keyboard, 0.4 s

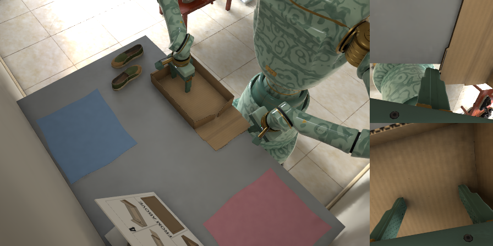R 1 911 750, 0 100 0, -60 0 80, 80. L 262 927 547, -25 91 33, -56 -42 72, 0. Base. Camera 926, 2 85 52, 100 -2 0

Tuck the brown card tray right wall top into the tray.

L> a1 r7 w1
